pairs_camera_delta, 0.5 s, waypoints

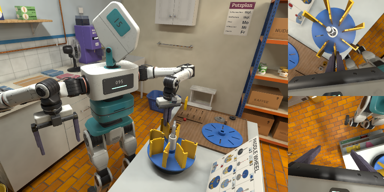R -350 205 717, -3 90 44, 80 -24 54, 128. L 130 159 985, -3 90 44, -96 11 -27, 5. Base. Camera 768, 3 -90 -44

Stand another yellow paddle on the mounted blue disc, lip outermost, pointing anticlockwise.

R: position x=+0 y=+0 z=+0 | L: position x=-1 y=+33 z=+15 grip=-5 | base forward=+0 left=+0 turn_left=+0.0
